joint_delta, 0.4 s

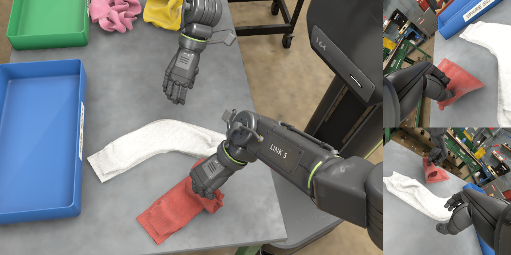R joints 108 66 -126 137 53 -43 49, 409 -164 922, 0 0 -100, 79 61 0, 40, tips 13 13 104, 17 66 105, 4 66 106, -10 66 102, -23 68 92. L joints 107 23 -128 118 52 -62 111, 470 54 882, -7 0 -100, -100 0 7, 7, tips 13 -25 106, 18 -45 106, 3 -44 106, -11 -40 103, -23 -40 92. Torso joints 704. Base. Camera 660 309 1626, -26 -46 -85, -89 46 3

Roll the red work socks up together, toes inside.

R500500500500500500500501t500499500l500500500 L502504534404733520358493t501481494i499510496m501504498r500501499l500500500
